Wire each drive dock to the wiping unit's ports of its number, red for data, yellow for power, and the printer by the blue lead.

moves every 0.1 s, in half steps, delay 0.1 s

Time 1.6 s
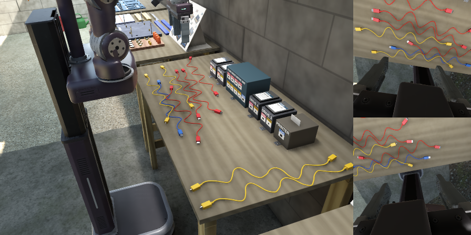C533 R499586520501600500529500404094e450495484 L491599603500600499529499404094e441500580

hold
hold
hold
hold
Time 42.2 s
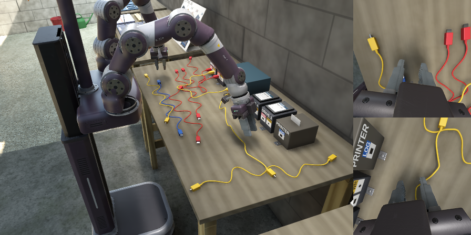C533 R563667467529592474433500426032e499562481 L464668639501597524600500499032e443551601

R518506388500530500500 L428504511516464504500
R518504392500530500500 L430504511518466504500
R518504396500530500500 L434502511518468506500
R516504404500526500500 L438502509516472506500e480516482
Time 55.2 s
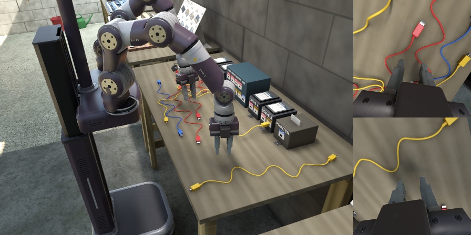C533 R530666442500600492400500504032e484560462 L504667541509598483411500454032e467549557

R467502471492536502500 L468502475496526498500e496498490
R467502473492538502500 L468502475494528498500
R467500471492538502500 L468502475494528498500
R467500471490536504500 L468502475494528500500
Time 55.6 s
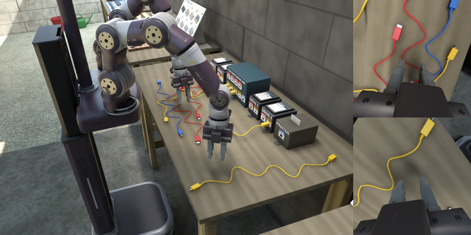C533 R523667435495599488405499532032e482560460 L497668535506598479403500474032e466548554

R467502473490536506500 L468502475492528500500
R467502473488534506500 L470502475490526500500
R467500473488534506500 L470502475490526498500
R467500473488536508500 L468502475490526500500
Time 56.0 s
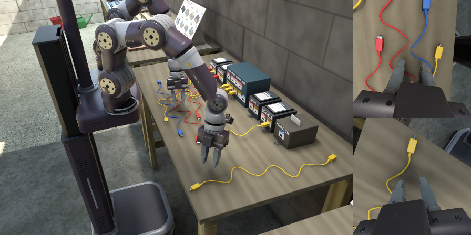C533 R517668429488598484418500557032e481560458 L491669529501596473400500494032e465549552

R467500473488536510500 L468500477490526500500
R468502475490534510500 L468502477490526500500
R470500477490534510500 L470502479492524500500
R470500479492532510500 L474500482492520502500
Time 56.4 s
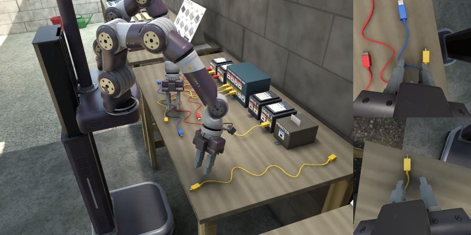C533 R510669423477595481436500576032e482563455 L484669524496594467401500514032e464550551

R478500482494522508500 L482500488494514502500
R484500488496516506500e512502488 L488500492496510502500e500504498
R492498496e510498492
hold
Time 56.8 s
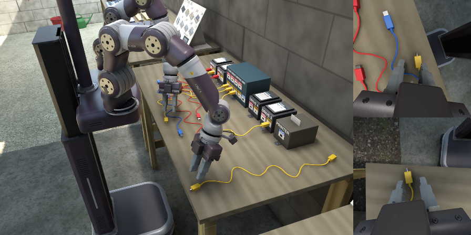C533 R505669419468593482451500587032e483564452 L480670520490593464403500525032e464551549

L496498502
hold
hold
hold
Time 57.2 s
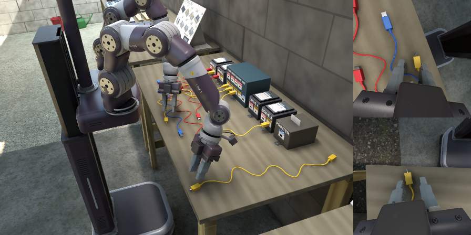C533 R505669418467593482451500587032e484564452 L480670520490593464403499526032e464551549

hold
L498498502
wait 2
R498504498 L494502502500494498500
R498512494 L492508502500488498500
R498520490e504510494 L488514500500480500500e506506494
R498524486498498500500 L486516500500474500500
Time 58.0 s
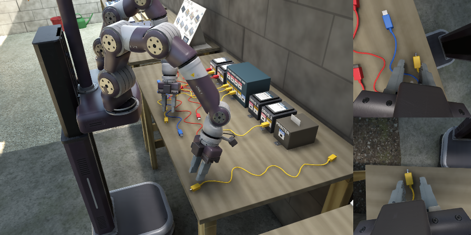C533 R505671418467593482451500587032e484565451 L479671521492593463402500521032e463551549

R500524488 L484518502500472500500
R498522494 L484518502500472500500
R498520496 L486520502500476500500
R498520500 L490524502500482498500
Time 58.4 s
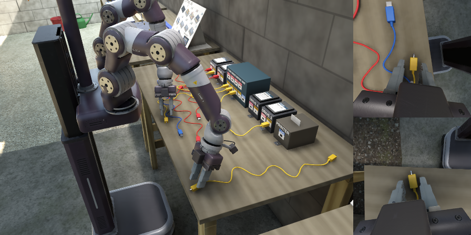C533 R505676415467593482451500587032e486569449 L477675521499593463400500501032e463554548

R498516500e506508498 L494526502500490498500e486526502
R498512502500500500492 L496524502500496500492
R498504502 L496514502500500500500
R500500502 L498504502
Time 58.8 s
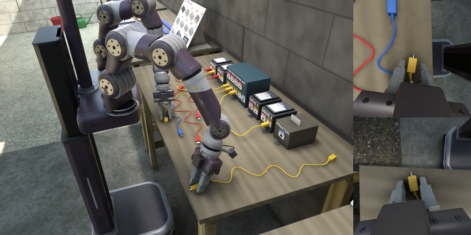C533 R505680415467593481451500587032e488572448 L475680521503593463400500492024e461559548

hold
hold
R498498500500500500476 L498498500500500500476
hold
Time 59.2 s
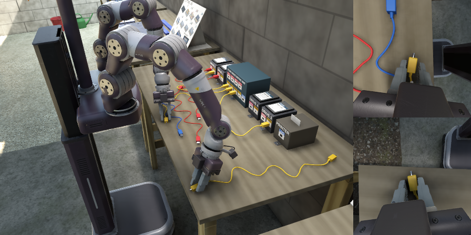C533 R505681415467593481451500587024e488572448 L475681521503593463400500493024e461560548

hold
hold
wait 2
R496474502 L500488506500498500500
R492448500502498496500 L502476510500494500500
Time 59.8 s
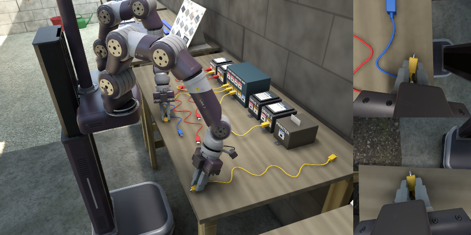C533 R505680415467593482451500587016e488573447 L475681521503593463400500492016e461560548

R470432495506488490500 L506462516500490500500
R446428489512480484500 L508452520500486500500
R432434485516476482500 L512446524500482500500
R430442483516472482500 L516448524500478500500
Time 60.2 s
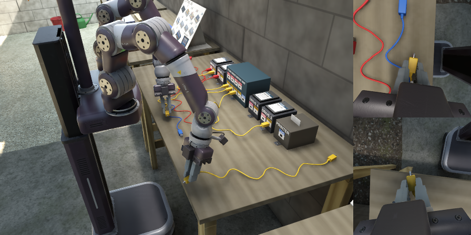C533 R498666413478596484442500581016e477560449 L477672524506593463401500484016e458553551

R430444483516470484500 L518452524500478500500
R432444483516470486500 L518456526500478500500
R432446485514466490500e444448501 L518456526500476500500e466468521
R434448487512464492500e454452501 L518458526500476500500e462474519
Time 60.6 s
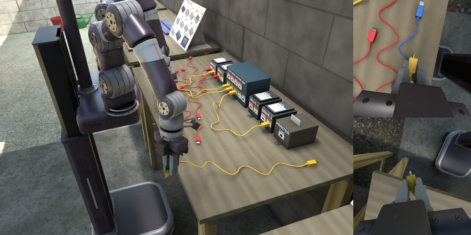C533 R483655410493599492425500566016e460548451 L482662530512593464406500467016e453544556

R438450487510464494500 L520460526500476500500
R444452487508464496500 L523462530500476500500
R458460491506462498500 L525468532500476500500
R474468496504462500500 L525474534502476500500
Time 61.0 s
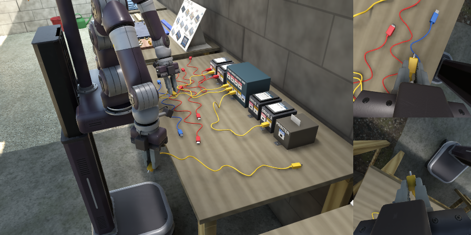C533 R470644407499600497410501543016e450539453 L486653535518593467413500451016e447538560

R494476500504462500500 L527478536502478500500
R508482502502462500500e508480490 L529482537500478500500e496494508
R524490506500462500500 L531486539500476500500
R534498509498462500500 L531488541500476498500
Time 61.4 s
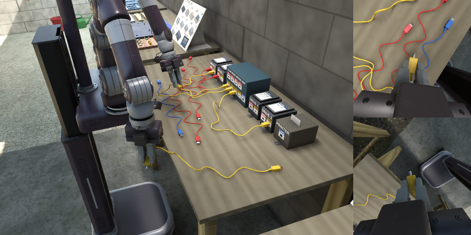C533 R470640407500600499401500516016e449536454 L492649543524593471423500436016e445535563

R540500513498462500500 L531492543500476498500
R542500515498462498500 L533494543500476500500
R540502519498462498500 L533496543502476500500
R538504523498462498500 L533498545502476500500
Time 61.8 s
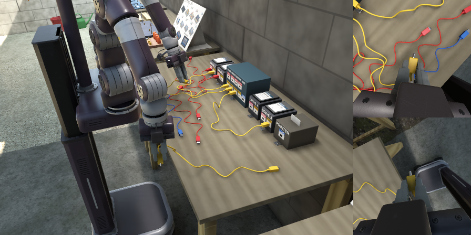C533 R479640409500600497401500487016e452536454 L500647552528593475436500424016e447535566

R535504529498462498500 L535500547500476500500
R529504535498462498500 L533502545500476500500
R525504544498462498500 L533504543502478498500
R525506552498462498500 L533504545502478498500
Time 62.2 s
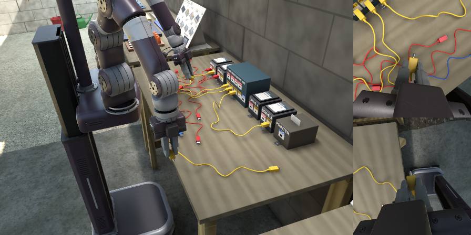C533 R487642416501600495409499459016e455536456 L507648561532593481450500413016e451536569

R529506565500464498500e506490522 L531506543500476500500e508506508
R536506581500464498500e508490526 L531508543500476500500
R540506593500466498500e507494532 L529514541500476500500
R542504599502470498500e515492530 L531514541500476498500e514508508
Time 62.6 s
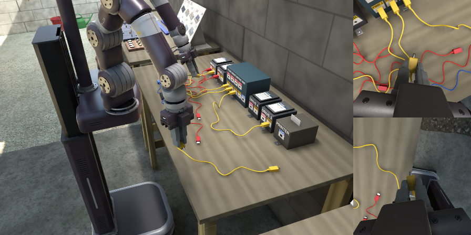C533 R494644431503600494423499436016e456534462 L515650570535593487466500406016e455539573

R544504601502474498500e519492528 L529518539500476498500
R544504601502476498500 L527522538502476500500
R544502601502478500500 L527526538502476500500
R544504601504478500500 L527528536500478498500
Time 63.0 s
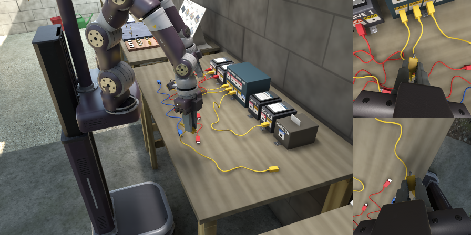C533 R504645452505600494438498422016e459533469 L521655579536593494484500401016e461543575

R546504601504478498500 L527528538500476498500
R544504599502480498500 L527528536500476500500
R544504599502478498500 L527526534502478500500
R544506601502478498500 L527526534502480498500
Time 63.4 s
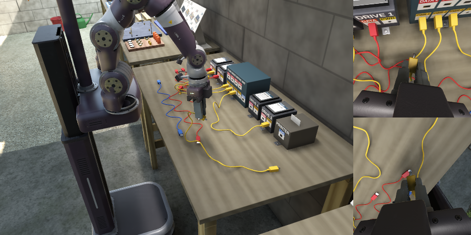C533 R515646474506600495451498413016e466535476 L528662587537593500501500400016e468549579

R546508601502478498500 L525524532500480498500
R546510601502478496500 L525522530500480500500
R546514599502476494500 L525522530502482500500
R544518599502476494500 L525522528502484500500
